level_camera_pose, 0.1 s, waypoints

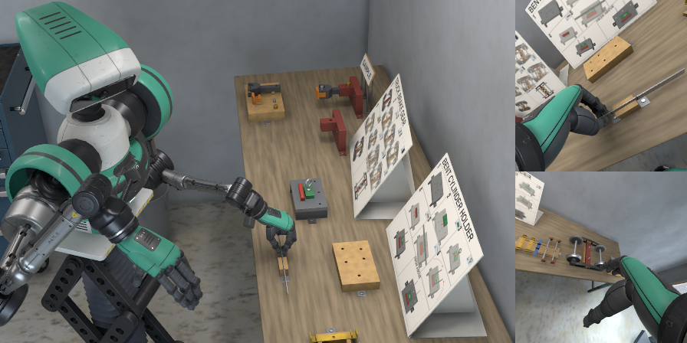R -204 938 1004, 0 100 0, 94 0 -34, 96, tips 15 -12 123, 21 106 124, 4 106 125, -13 107 122, -28 104 102. L 4 1389 1628, 1 100 -1, -100 1 -8, 0, tips 15 -40 124, 24 -52 126, 6 -53 124, -10 -40 62, -21 -39 56. Base. Camera 1425, -3 57 82, 100 4 0
R449734501500600500594500466096t500500500i500500500m500500500r500500500l500500500 L501847657501600499400501492000t500500500i500500500m500500500r500500500l500500500 B500500500

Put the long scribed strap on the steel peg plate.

R449735501500600500594500466096 L501844657t502483493i497511496m499505497r500500498l501500498
